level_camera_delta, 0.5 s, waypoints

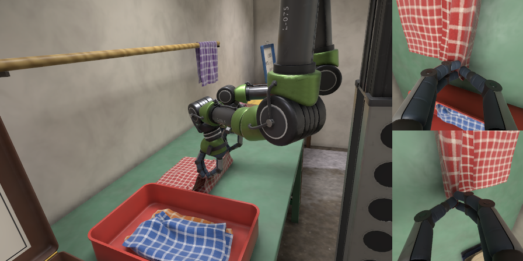R 99 433 968, -30 94 16, -84 -34 43, 0, tips 0 -9 144, 12 2 145, -12 1 145. L -6 434 767, -30 94 16, 83 34 -44, 0, tips 0 12 145, 12 -2 146, -12 -4 145. Base. Camera 521, -3 33 94, 100 10 0

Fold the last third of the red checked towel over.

R458465521506500512500t500529482i500478487m500480488 L459465522506499512500t500469481i500522487m500522487 B500500500
